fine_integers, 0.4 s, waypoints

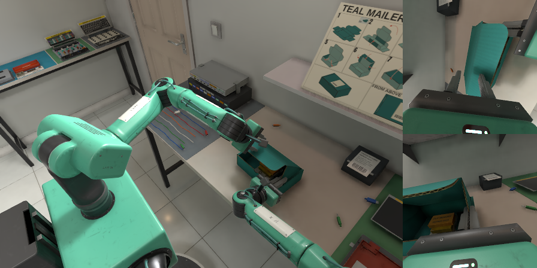R 629 -109 93, 98 -1 -19, -1 -100 0, 2. L 618 14 204, 62 -1 -78, -78 0 -62, 43. Base. Camera 116 -423 895, 37 62 -69, 80 -59 -10
62860,-10937,9327,24235,-134,19975,226,61770,1423,20358,-18276,18437,-6548,4267,0,0,0

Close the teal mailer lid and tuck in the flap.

62791,-10922,9094,24067,-173,20221,24,63760,1722,15933,-19750,20002,-4423,4286,5,11,0
